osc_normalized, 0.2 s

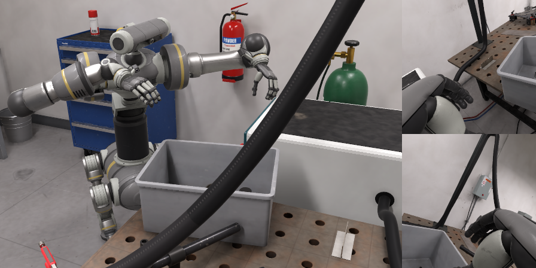R 684 -30 346, 43 45 -78, 82 17 55, 46, tips 13 10 105, 18 69 106, 3 69 105, -10 69 102, -22 68 94. L 622 386 292, 16 -34 -93, -90 -43 0, 46, tips 13 -10 105, 18 -69 106, 3 -69 105, -10 -69 102, -23 -71 92. Camera 1886 -310 784, -86 31 -41, 35 94 -2

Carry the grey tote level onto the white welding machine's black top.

[0.114, -0.066, -0.125, 0.064, -0.192, 0.083, -0.14, 0.000, 0.000, 0.000, 0.000, 0.000, 0.000, 0.000, 0.000, 0.000, 0.000, 0.000, 0.000, 0.000, 0.000, 0.000, 0.237, -0.070, -0.065, -0.073, -0.005, 0.114, -0.14, 0.000, 0.000, 0.000, 0.000, 0.000, 0.000, 0.000, 0.000, 0.000, 0.000, 0.000, 0.000, 0.000, 0.000, 0.000]
